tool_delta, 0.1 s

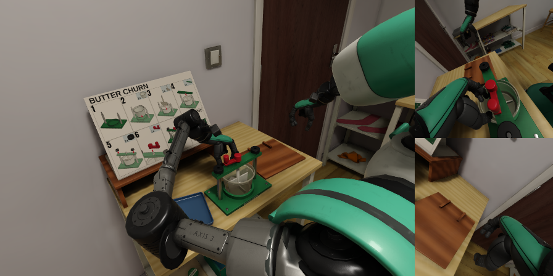R 346 478 830, -1 100 0, -57 0 82, 44, tips 15 17 124, 23 77 126, 6 76 125, -10 40 66, -22 39 59. L 31 494 625, 14 97 -19, -75 -2 -66, 28, tips 15 -25 124, 24 -69 126, 6 -69 126, -10 -40 66, -21 -39 59. Base. Camera 601, -4 52 85, 100 8 0

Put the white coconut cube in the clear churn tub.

R500500500500500500499t500500500i500500500m500500500r500500500l500500500 L483517460501491500500t500500500i500500500m500500500r500500500l501500500 B500500500
